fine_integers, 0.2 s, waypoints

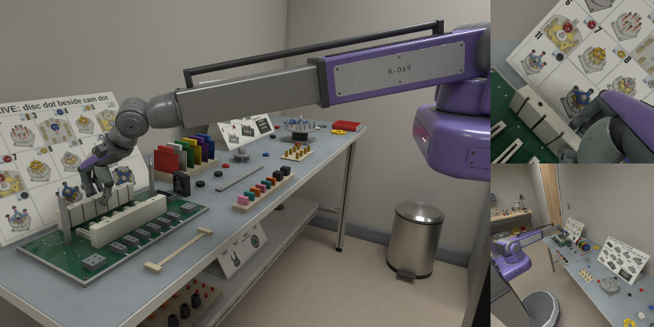R 842 273 53, 0 0 -100, 100 -5 0, 16, tips 15 32 122, 21 64 123, 4 61 122, -13 59 120, -28 59 108. Base. Camera 284 866 394, 30 -90 -32, -95 -32 2
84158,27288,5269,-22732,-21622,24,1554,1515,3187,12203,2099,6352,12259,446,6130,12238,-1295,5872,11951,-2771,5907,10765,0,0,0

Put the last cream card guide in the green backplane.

84188,27230,4728,-22734,-21622,9,104,1617,4357,11807,2075,5721,12139,391,5741,12083,-1275,5687,11885,-2767,5904,10765,15,-36,0
